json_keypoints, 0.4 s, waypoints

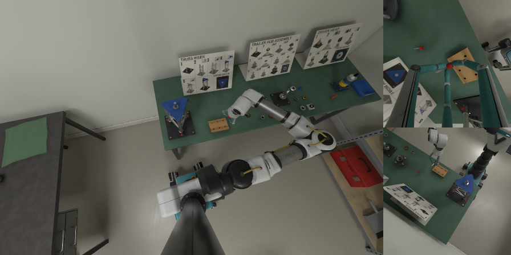R 398 -417 928, 25 -12 -96, -34 92 -20, 14, tips 0 -9 200, 18 10 199, -8 5 201. Base. Camera 52 -29 1866, 34 -11 -93, -31 -95 -1
{"arm": {"points": [368.0, -403.0, 1043.2, 404.0, -432.6, 931.3, 392.7, -401.6, 924.5], "thumb": [0.0, -9.1, 199.9], "index": [18.4, 10.1, 199.4], "middle": [-8.1, 5.1, 200.5]}, "base": [0.0, 0.0, 0.000]}

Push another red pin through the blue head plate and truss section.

{"arm": {"points": [328.6, -248.9, 1110.2, 371.9, -264.9, 999.0, 364.6, -246.3, 995.3], "thumb": [0.0, -4.4, 198.4], "index": [15.7, 8.3, 198.8], "middle": [-2.1, -1.0, 197.8]}, "base": [0.0, 0.1, 0.000]}
